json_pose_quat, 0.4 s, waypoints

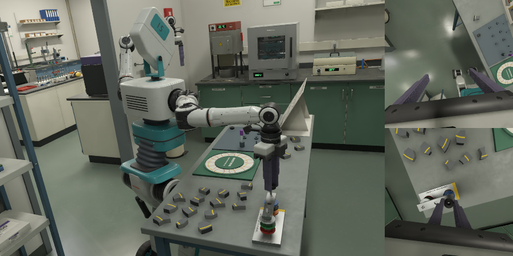R -82 -742 961, 0 0 -100, 100 -5 0, 29. L 437 243 1277, 0 0 -100, 0 -100 0, 128. Base. Camera -918 -1236 1519, 66 67 -32, 69 -72 -10
{"right": {"position": [-0.082, -0.742, 0.961], "rotation": [0.001, -0.726, -0.688, 0.000], "gripper": 0.029}, "left": {"position": [0.437, 0.243, 1.277], "rotation": [0.000, 1.000, 0.000, 0.000], "gripper": 0.128}, "base": [0.000, 0.000, 0.000]}

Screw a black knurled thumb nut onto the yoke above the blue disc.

{"right": {"position": [-0.081, -0.742, 0.955], "rotation": [0.001, -0.678, -0.735, 0.001], "gripper": 0.019}}
